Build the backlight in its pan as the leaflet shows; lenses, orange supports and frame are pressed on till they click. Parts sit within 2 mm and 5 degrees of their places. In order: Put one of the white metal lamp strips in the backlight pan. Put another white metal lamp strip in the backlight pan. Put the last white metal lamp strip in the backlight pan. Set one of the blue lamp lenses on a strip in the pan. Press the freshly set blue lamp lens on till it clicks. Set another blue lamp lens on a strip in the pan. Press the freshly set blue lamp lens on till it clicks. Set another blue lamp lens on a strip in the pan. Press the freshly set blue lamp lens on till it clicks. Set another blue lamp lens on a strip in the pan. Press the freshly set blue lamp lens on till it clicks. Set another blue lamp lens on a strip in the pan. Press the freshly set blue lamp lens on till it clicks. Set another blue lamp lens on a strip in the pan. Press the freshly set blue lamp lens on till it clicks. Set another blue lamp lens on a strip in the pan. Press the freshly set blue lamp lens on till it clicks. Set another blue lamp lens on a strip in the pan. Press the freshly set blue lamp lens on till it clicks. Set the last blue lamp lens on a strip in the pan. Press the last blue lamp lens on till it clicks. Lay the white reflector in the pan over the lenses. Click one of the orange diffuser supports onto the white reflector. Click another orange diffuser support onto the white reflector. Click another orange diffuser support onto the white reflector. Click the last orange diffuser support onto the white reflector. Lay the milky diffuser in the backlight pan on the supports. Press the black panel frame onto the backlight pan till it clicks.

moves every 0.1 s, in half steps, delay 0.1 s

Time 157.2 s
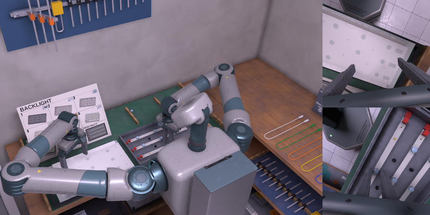C540 R519840581500600500421500562009e590755624 L410820527500600500452500412128e383748446

hold
hold
R502504498
R502512498
R502518498
R502522500
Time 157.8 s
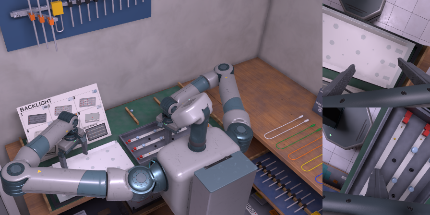C540 R519841581500600501421500562000e589756624 L410820526500600500452500412128e383748446

R504522500
R504522500
R504520500498500500500
hold
hold
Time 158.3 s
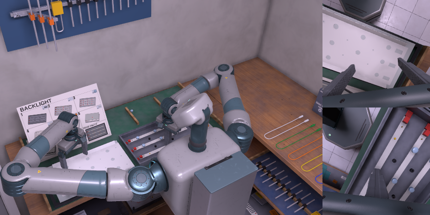C540 R519841581500600501421500561000e590756624 L410820526500600500452500412128e383748446

hold
R504500500
R500478504
R486458524500504500500e502466498
R467442548500508500500
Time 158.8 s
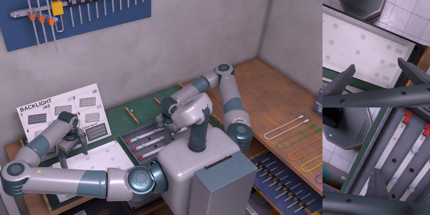C540 R518838583500600500422500562000e590755624 L409820527500600500452500412128e383748446

R445450574500512500500
R429470596500514500528
R419486611500514502500
R415496617500516502500
R416498619502516502500e449506497
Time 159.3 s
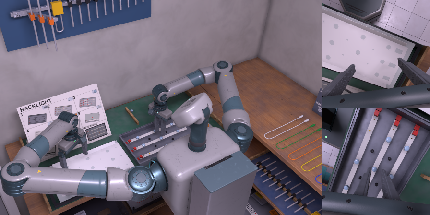C540 R505833600500600499427501568028e585752623 L409820527500600500452500412128e383748446

R416498619502516502500e435506495
R416498619502516502500
R416498619502516502500
R416500619502516502500
R416500619502516502500
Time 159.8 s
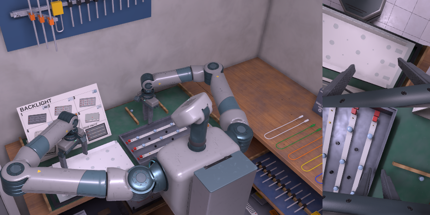C540 R488833623500600499435501576028e572754622 L409820526500600500452500412128e383748446

R416500619504516502500
R417498617504516502500
R421500611504516500500
R426502604502514502500
R440514585502512502500
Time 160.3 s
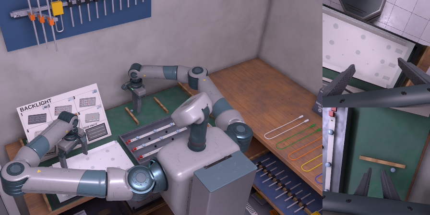C540 R470833647500600499444501583028e551758616 L409820526500600500452500412128e383748446

R458530563504510502500
R476540539
R488546519
R497538508
hold
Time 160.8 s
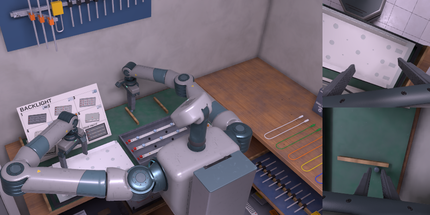C540 R465840654500600500447500585028e538764610 L410820526500600500452500412128e383748446

hold
hold
R504500498500500500500
hold
hold
R504506498
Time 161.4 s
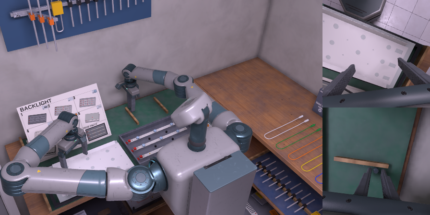C540 R465842654500600500447500585028e538765610 L409820526500600500452500412128e383748446

R504514498
R504522498
R504522498
hold
hold
